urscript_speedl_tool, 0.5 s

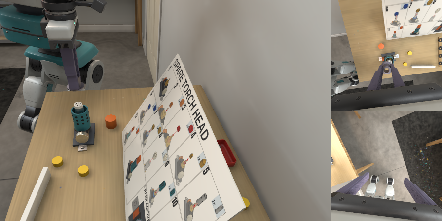R -673 268 692, 0 100 0, -95 0 32, 128. L -214 362 550, 0 100 0, 17 0 -99, 28. Base. Camera 547, 4 63 78, 100 -6 0

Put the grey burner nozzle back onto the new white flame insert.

speedl(in_tool([0.000, 0.000, 0.000, 0.00, 0.00, 0.00]), a=5) # right
rq_move(0) # right
speedl(in_tool([0.000, 0.020, 0.080, 0.01, 0.00, -0.01]), a=5) # left
rq_move(255) # left
set_base([0.000, 0.000, 0.000])
